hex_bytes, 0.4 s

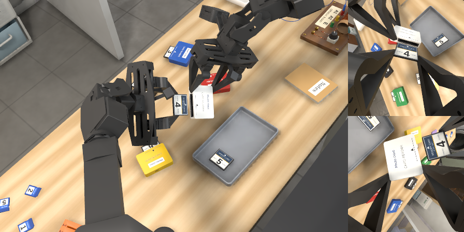R -11 650 517, -56 81 -17, -73 -58 -36, 54. L -74 626 458, 47 74 47, 0 54 -84, 42. Camera 790, -9 82 56, 99 11 0

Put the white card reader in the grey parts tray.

8027FE7FD80080080054581581885D7FB7F77FB848
